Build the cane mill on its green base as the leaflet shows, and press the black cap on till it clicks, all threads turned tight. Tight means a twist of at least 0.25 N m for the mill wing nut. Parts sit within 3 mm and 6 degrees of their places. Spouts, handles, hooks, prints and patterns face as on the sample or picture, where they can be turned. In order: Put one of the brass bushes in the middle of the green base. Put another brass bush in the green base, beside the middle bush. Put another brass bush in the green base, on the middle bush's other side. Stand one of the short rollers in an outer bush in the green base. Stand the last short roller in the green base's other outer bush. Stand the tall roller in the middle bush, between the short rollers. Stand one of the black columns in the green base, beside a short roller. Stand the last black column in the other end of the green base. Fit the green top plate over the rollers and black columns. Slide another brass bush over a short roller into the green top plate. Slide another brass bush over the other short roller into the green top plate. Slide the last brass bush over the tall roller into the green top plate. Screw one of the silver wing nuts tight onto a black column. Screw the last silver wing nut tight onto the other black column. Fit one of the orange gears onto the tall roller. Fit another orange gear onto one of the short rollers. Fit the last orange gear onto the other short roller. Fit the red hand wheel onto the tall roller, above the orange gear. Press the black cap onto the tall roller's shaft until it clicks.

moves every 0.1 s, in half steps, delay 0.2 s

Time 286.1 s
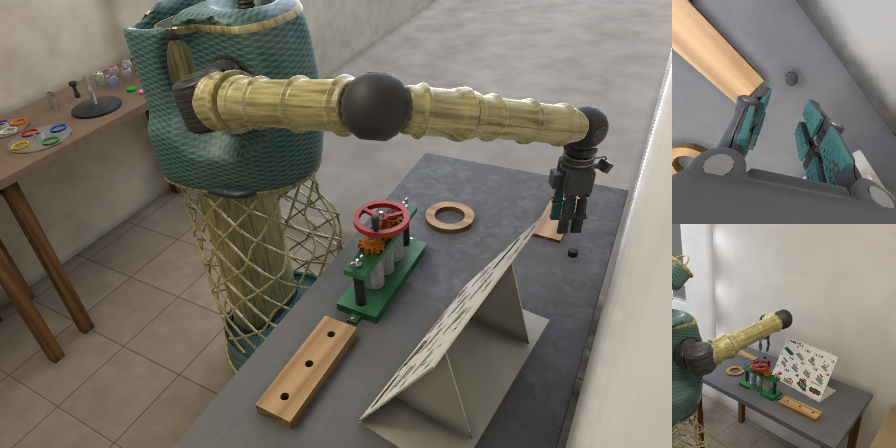C536 R616692497499600500497500400042e510594459

R503510497
hold
hold
R507520496
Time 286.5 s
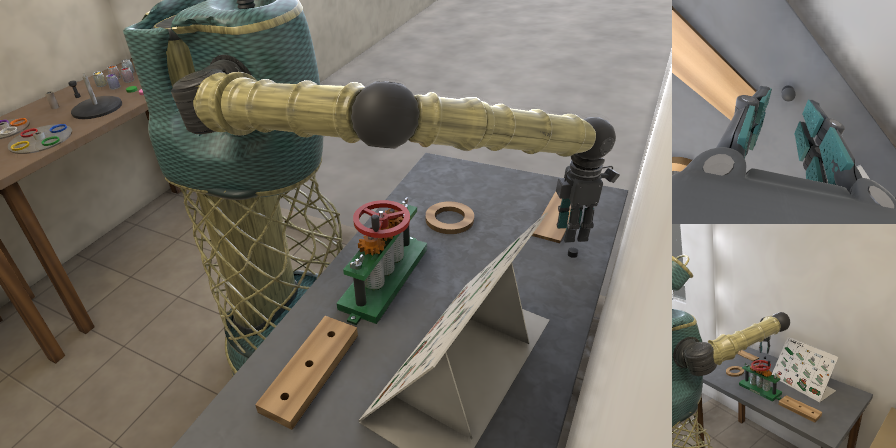C536 R618696497499600500497500400042e512597460

R513540494
R513548497
R509542498
R503538497
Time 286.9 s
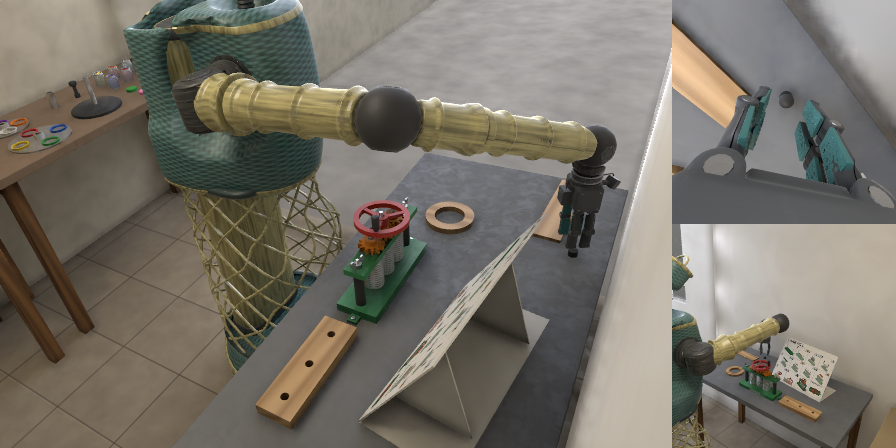C536 R620703496499600500497500400042e514601462

R502530499
R500520500
Re496510495
hold
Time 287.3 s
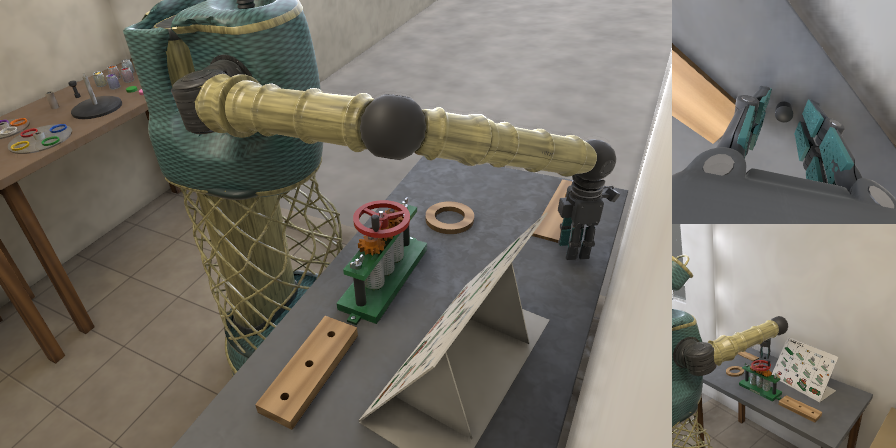C536 R621709496499600500497500400042e515605463

R498498501500500500460
R501498502499500498460
R501500502499500498460
R500500500500500500474
